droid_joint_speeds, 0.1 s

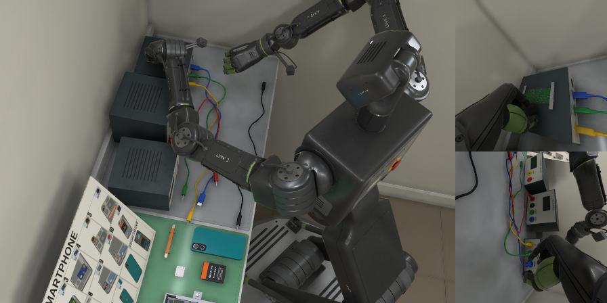R joints 109 37 -140 104 -6 -6 59, 541 -120 95, 61 -1 -80, 5 100 3, 14, tips 15 27 124, 15 67 125, 7 44 74, -10 40 66, -21 39 60. L joints 66 8 -54 53 39 -60 19, 686 43 97, 5 -3 -100, -95 30 -6, 0, tips 14 -37 124, 16 -56 125, 7 -44 74, -10 -40 66, -21 -39 60. Torso joints 415. Base. Camera -184 754 1345, 33 -43 -84, -70 -71 8

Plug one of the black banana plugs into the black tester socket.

[0.02, 0.09, -0.04, 0.47, 0.72, -0.92, -0.28, 0.86, 0.000, 0.000, 0.000, 0.000, 0.000, 0.000, 0.000, 0.000, 0.000, 0.000, 0.000, 0.000, 0.000, 0.000, 0.000, 0.00, 0.00, 0.00, 0.00, 0.00, 0.00, 0.00, 1.00, 0.000, 0.000, 0.000, 0.000, 0.000, 0.000, 0.000, 0.000, 0.000, 0.000, 0.000, 0.000, 0.000, 0.000, 0.000, 0.001, 0.000, 0.000, 0.00]
